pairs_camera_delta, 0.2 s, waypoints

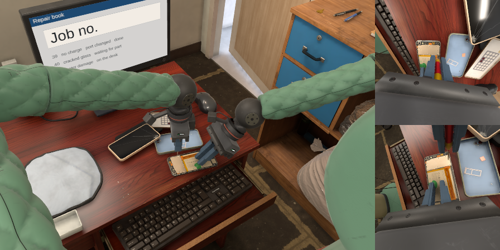R 41 104 1029, -67 66 35, -33 -68 65, 13. L -29 60 1006, -5 70 71, -12 -71 70, 13. Base. Camera 824, 4 -70 -71

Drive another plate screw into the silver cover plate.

R: position x=+0 y=+4 z=+4 rotation rx=+0.1 ry=+0.4 rz=-0.4 grip=+1 | L: position x=-22 y=+15 z=-21 rotation rx=-0.1 ry=+13.9 rz=+15.1 grip=-13 | base forward=+0 left=+0 turn_left=+0.0
